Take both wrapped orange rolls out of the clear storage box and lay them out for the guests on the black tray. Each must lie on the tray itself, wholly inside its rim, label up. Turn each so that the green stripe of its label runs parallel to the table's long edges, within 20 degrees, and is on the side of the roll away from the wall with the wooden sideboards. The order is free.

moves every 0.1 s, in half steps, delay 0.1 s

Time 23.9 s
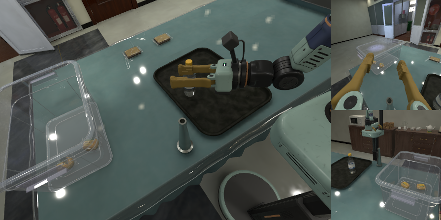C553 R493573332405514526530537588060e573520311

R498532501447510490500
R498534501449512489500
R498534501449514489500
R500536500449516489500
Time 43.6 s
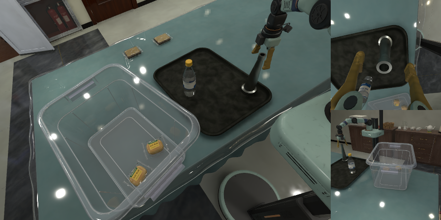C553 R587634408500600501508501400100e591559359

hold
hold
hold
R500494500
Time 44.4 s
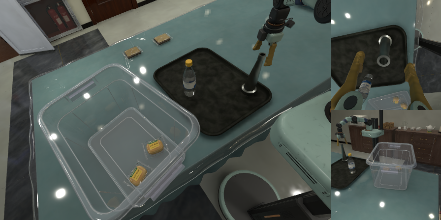C553 R587627407499600501509502400100e591555358

R453406455500492503500
R437418435501488504500
R429432421501484504500
R426444413501484504500
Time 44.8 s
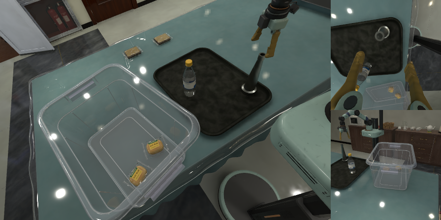C553 R577608397497600503516503401100e588538349

R423454410499484506500
R421460407501482507500
R419464408501482507500
R418468407501482507500
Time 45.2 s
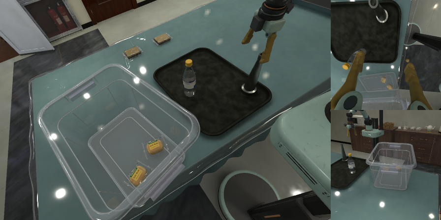C553 R561599378493600504528506404100e584524334

R418470407499484506500
R418470407499484506500
R418470407502482506500
R419470406502482506500
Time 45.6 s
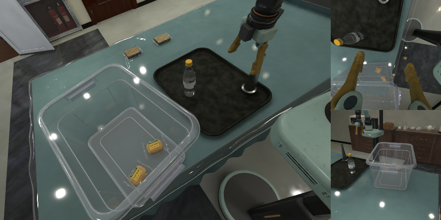C553 R544592359490599505538509408100e582519321

R419470406501482507500
R418472407501482507500
R416472408502482506500
R416470408502482506500
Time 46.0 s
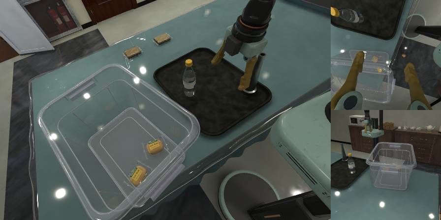C553 R528586340486599507549513414100e581517313

R417470405501482507500
R418472407501484507500
R420474410502484506500
R426474418502484506500
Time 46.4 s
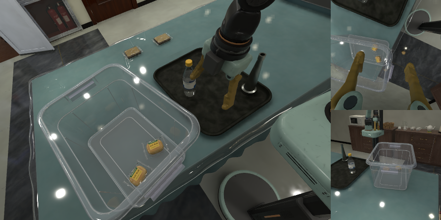C553 R511580321482598507558517421100e574519309

R437478428502486506500
R448482439501490504500
R459486453501492504500
R470490468500494503500
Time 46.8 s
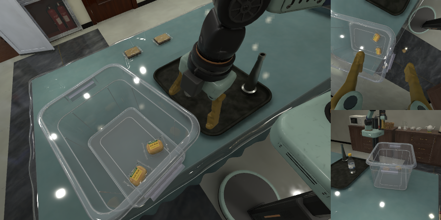C553 R499576307479597508565520426100e563525304

R484494482
hold
hold
hold
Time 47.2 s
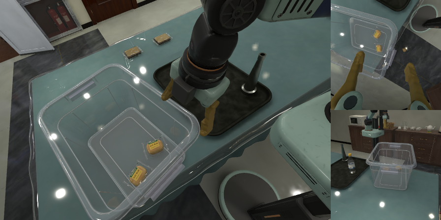C553 R496575304478597508566521428100e559529302

hold
hold
R498502501
hold
hold
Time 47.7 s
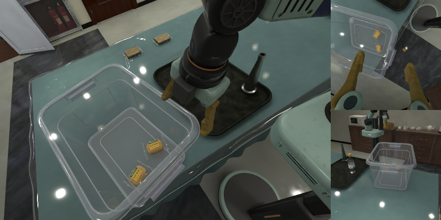C553 R496575304478597507566521428100e559529302

R500500500
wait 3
R500508500e502506499
R500522500e502520499
R501536502e502534499
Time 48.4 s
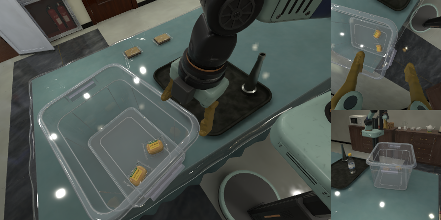C553 R496576304478597507566521428100e559529302

R503548500e504540499
R502554499e504540499
R500548500e502540499
R500540500e500540500
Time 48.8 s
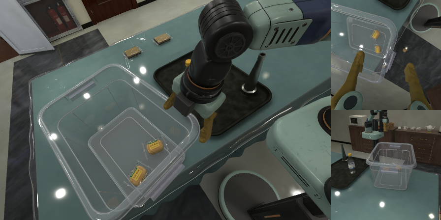C553 R496585304478597507566521428100e559537302

R501538502e502540499
R503540500e502540499
R501542502e502542499
R500540500e500542500
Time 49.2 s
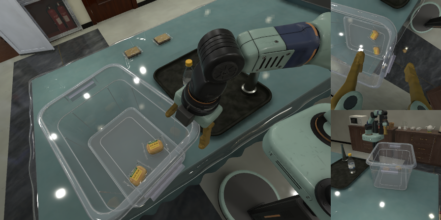C553 R496594304478597508566521428100e559545302

R500538500e500542500
R500538500e500542500
R500540500e500542500
R501540502e502540499
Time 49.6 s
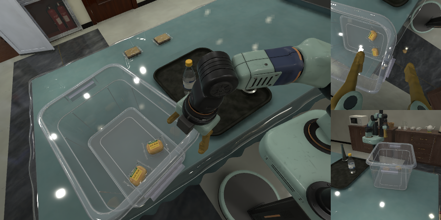C553 R496602304478597507566521428100e559554302

R503532500e500542500
R502516499e499534498
R500504500
hold
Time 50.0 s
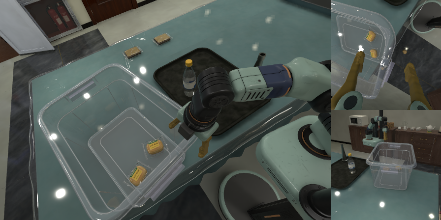C553 R496608304478597507566521428100e559562302

hold
hold
R500506500500500500460
R492532503502498499460
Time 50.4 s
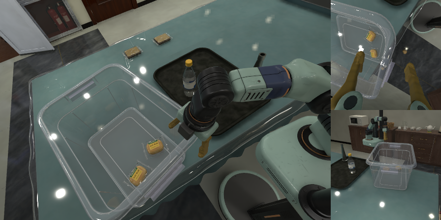C553 R496609304478597507566521428100e559562302

R485558507502498499460
R485556507
R491534505501500502460
R497514502501500502460
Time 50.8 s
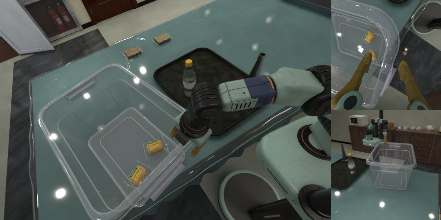C553 R493618305479597508567521428059e557564303

R500504500500500500463
hold
hold
R500498500
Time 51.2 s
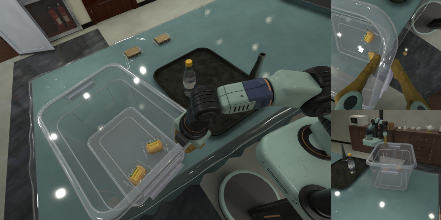C553 R493619305479597508567521428029e557564303

R503498500
R512498499498500501493
R523498497498500501504
R541498494
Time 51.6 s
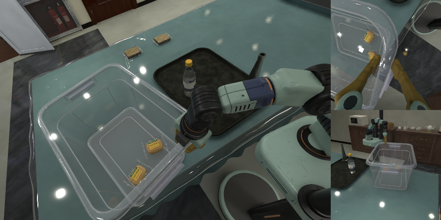C553 R494619305478597508567521429028e558563303

R555498490
R569498487
R573498487
R576498487
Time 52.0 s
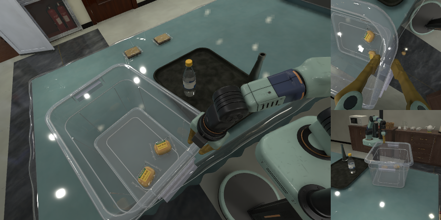C553 R505619303477597508566521428028e568556302

R577498488
R576498487
R573498489
R567500489
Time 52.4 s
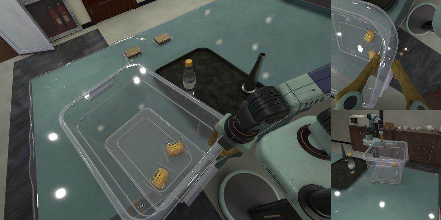C553 R520619300477597507566521428028e582550303

R558500490
R551500491
R544500494502498496500
R535500496
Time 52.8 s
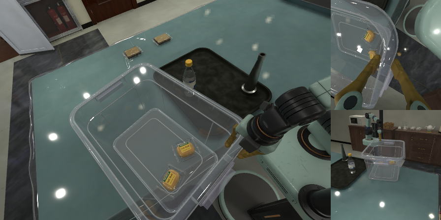C553 R531619298477597508566521428028e592548304

R525500496
R515500496
hold
hold
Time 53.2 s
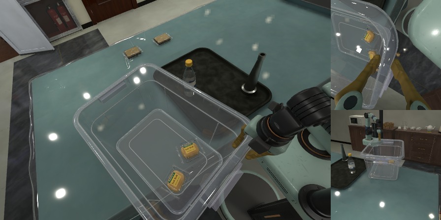C553 R535619298477597508567521429028e596548305

R503500500502500499540
R503500500502500499540
R503500500502500499540
R503500500502500499540
R503500500502500499540
R503498500502500499540
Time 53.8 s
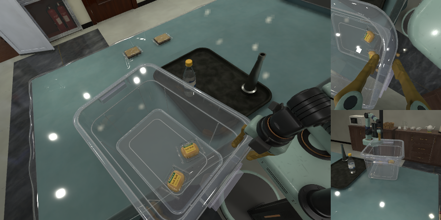C553 R535619298478597508567521429045e596548305

R500498500500500500540
R498500501500500500531
hold
hold
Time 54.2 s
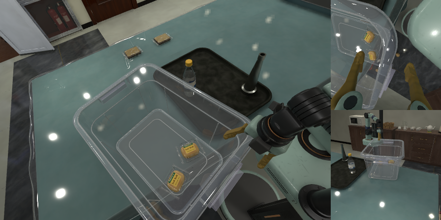C553 R536619298478597508567521429099e596548305

R502496499
R500476500
R492452503497500500500
R465440514489498499500
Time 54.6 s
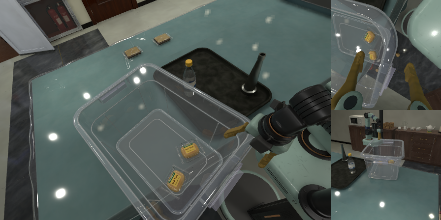C553 R535616298478597508567521429099e597548305

R436442525480496497500
R407462537476492498500
R391490542474490500500
R390528537475488504500
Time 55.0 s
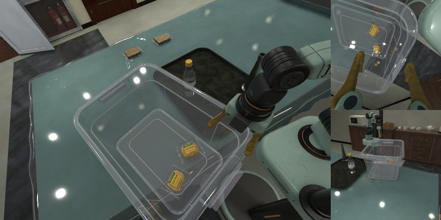C553 R521606303480598493570510429099e587548305

R400560527479488509500
R417586511483488513500
R435602497485486517500
R447612488488486517500
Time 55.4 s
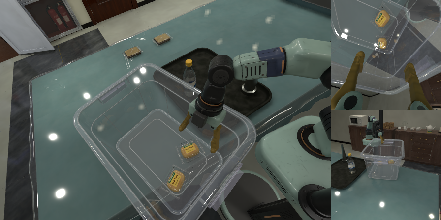C553 R502620307477595477576503435099e567556310

R453616485489488516500
R457618483489490516500
R461618479489490516500
R469614476491490515500
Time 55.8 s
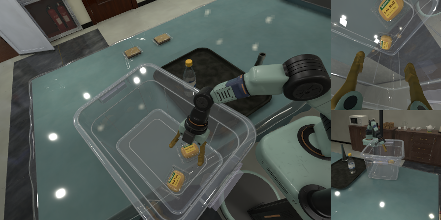C553 R492643304470590467581506442099e556566313

R474606477493492513500
R480592477495494509500
R485578481498496507500
R489560486
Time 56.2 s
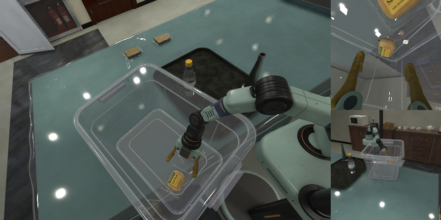C553 R487664299466585461584509446099e547580314

R493544491500500503500
R496524495
hold
hold
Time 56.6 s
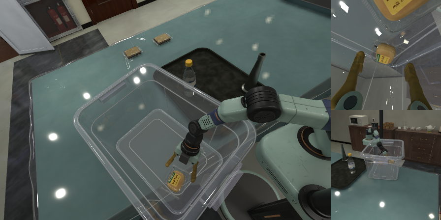C553 R486672297465585460584510446099e544587314

R500500500
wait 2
R496506495
R491512489498500501500
R487524483
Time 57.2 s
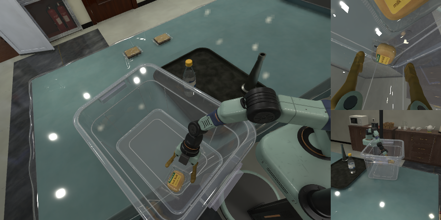C553 R485673297465585460584510446099e544588314

R484532479
R483536481
R485534484
R489524489500500503500
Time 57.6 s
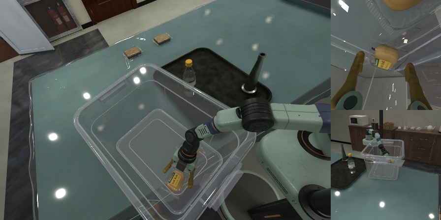C553 R482679293464584460584510446099e542595312

R494516492
hold
hold
hold
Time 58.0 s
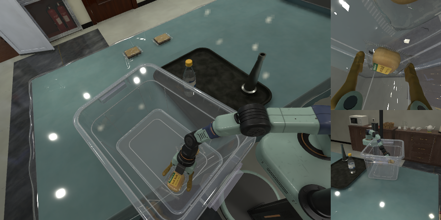C553 R481682291464584460584511446099e541600311

R498500501500500500470
hold
hold
hold
hold
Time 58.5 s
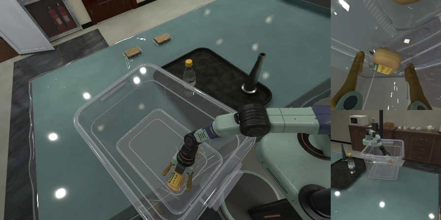C553 R481682291464584460584511446099e541600311

hold
hold
hold
R502486503
R507464509500502500500
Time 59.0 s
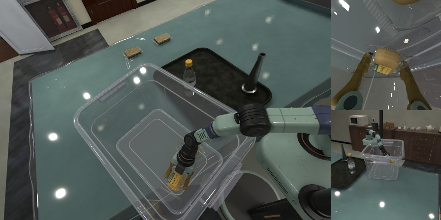C553 R481682291464584460584511446070e541600311

R516436521
R522412531500504497500
R525396542502506496500
R527388548501508494500
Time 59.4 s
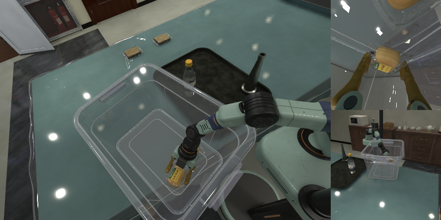C553 R483670295463584461583511445070e544588312

R529386551501508494500
R530386552502510493500
R532388554504510495500
R533388553504510495500
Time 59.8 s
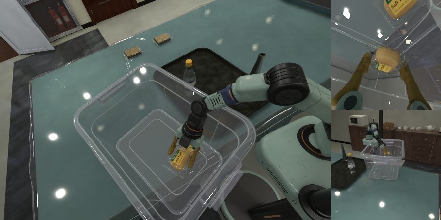C553 R489647306463586464579509440070e553570316

R536390553502510493500
R540392555502510493500
R546396560502510496500
R551402566500510497500
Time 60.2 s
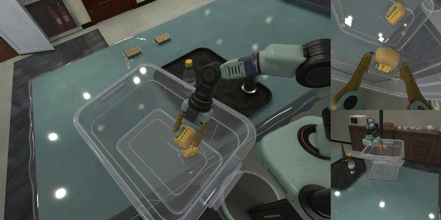C553 R496624316464588468575508435070e564560317

R559414573500510497500
R568430581500510497500
R576448588499510498500
R579464593497510500500
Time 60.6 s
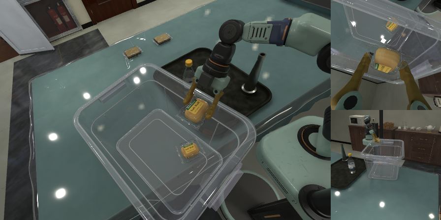C553 R508606331462588471571507430070e573555320

R582484596496510501500
R580504597496510501500
R576530595497512500500
R569556589497512500500
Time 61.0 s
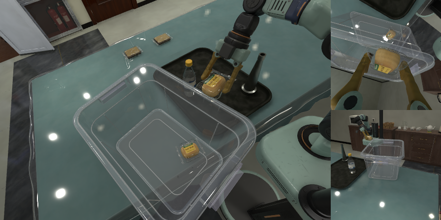C553 R524602350458586471565506424070e579555327

R555582574499512498500
R539604561500514497500
R524618544502514496500
R514624532502512496500
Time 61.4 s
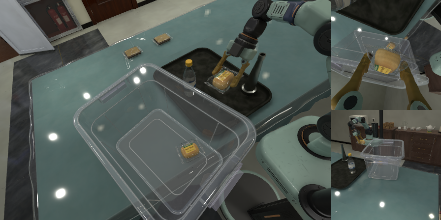C553 R535617366456585473558505419070e582559336

R506626524504512495500
R498628517504512495500
R494626512504512495500
R492620506505510496500
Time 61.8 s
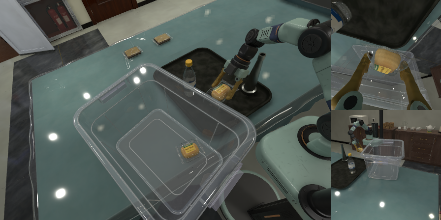C553 R537643371456587477551504414070e580567343

R490608503505508496500
R488594501503506498500
R490574500
R492556499
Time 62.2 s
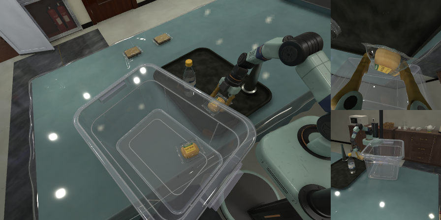C553 R535665372456588481546504412070e576578349

R493536498502502499500
hold
hold
hold
